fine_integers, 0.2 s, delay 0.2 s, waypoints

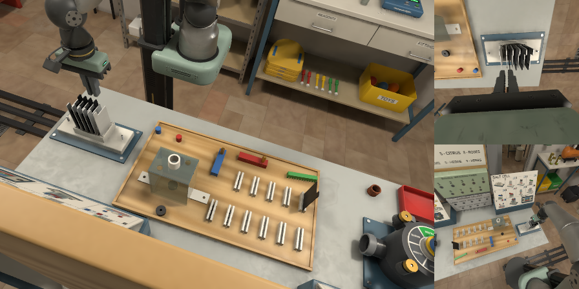R -113 -439 190, 2 0 -100, -100 -3 -2, 6. Base. Camera 296 -895 757, -7 59 -81, 95 28 13
-11317,-43880,19006,-22408,21828,-269,571,0,0,0

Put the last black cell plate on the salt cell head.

-2375,-44458,20703,-26474,16559,-109,875,-63,10,0
